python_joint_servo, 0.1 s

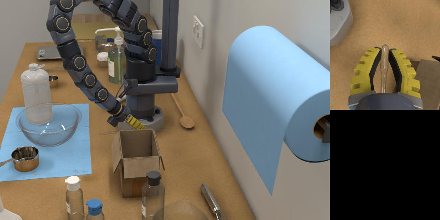R joints 42 15 14 36 -7 10 15, 171 -26 95, -14 67 -72, 91 38 18, 11. Camera 1265 -138 748, -87 15 -48, 16 99 3
arm.servo_j([0.730, 0.267, 0.244, 0.620, -0.120, 0.176, 0.269])
arm.gripper.move(0.011)

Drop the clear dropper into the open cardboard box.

arm.servo_j([0.678, 0.197, 0.224, 0.616, -0.162, 0.212, 0.218])
arm.gripper.move(0.010)
